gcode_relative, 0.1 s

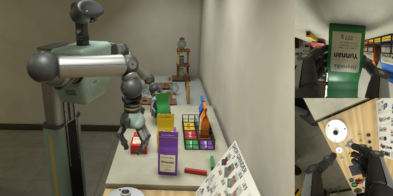R 450 -361 274, 0 0 -100, 100 1 0, 38, tips 0 -29 145, 23 27 146, 0 27 147, -23 27 146. L 314 474 80, 46 -78 -42, 86 50 1, 78, tips 0 52 145, 23 -44 147, 0 -44 147, -23 -44 147. Base. Camera 843 -1321 821, -31 89 -32, 95 33 -1

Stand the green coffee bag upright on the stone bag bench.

T2 G91 G1 X0.7 Y0.9 Z0.5 A0.0 B0.0 C0.0 S97.5
T2 M100 (thumb) 0.0 4.0 -0.5
T2 M100 (index) 0.0 -5.7 -0.5
T2 M100 (middle) 0.0 -5.7 -0.5
T2 M100 (ring) 0.0 -5.7 -0.5
